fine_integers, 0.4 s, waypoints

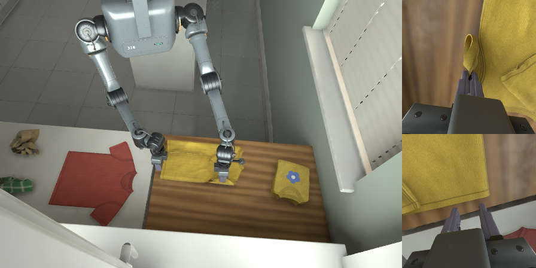R 559 -56 835, 9 -1 -100, 92 -39 9, 37. L 720 239 842, 20 1 -98, -92 34 -19, 5. Base. Camera 1176 -71 2093, -50 19 -84, 27 96 5
55911,-5586,83499,25653,16963,1077,3734,72041,23903,84239,-16988,24295,-1681,462,0,0,0

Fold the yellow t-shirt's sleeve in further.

58315,-4993,81884,25654,17626,356,3724,72039,23927,84248,-16992,24299,-1688,615,-2,-1,5
